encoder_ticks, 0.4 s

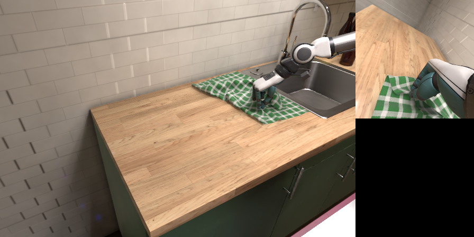R joints 61 56 82 118 -46 33 -24, 776 -37 38, 0 1 -100, 46 89 1, 0, tips 14 37 125, 17 52 126, 6 44 67, -10 40 59. Camera 214 649 555, 72 -40 -57, -49 -87 0
2746,2680,2984,3392,1528,2425,1771,0,14,37,125,17,52,126,6,44,67,-10,40,59

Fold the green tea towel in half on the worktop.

2739,2650,3011,3396,1550,2429,1794,0,17,60,117,21,31,116,6,45,63,-10,42,56
